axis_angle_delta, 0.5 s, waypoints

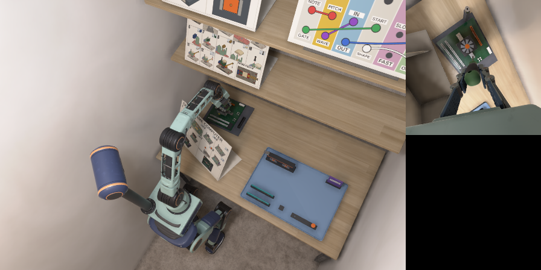R 623 20 195, 21 -2 -98, 93 -30 20, 31. Base. Camera -65 -619 1800, 26 37 -89, 52 -83 -19

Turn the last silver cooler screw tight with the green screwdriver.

position: -0.3 0.6 -0.5; rotation: 0.22 0.00 -0.98 64.3; gripper: 2.4
base: 0.0 0.0 0.0
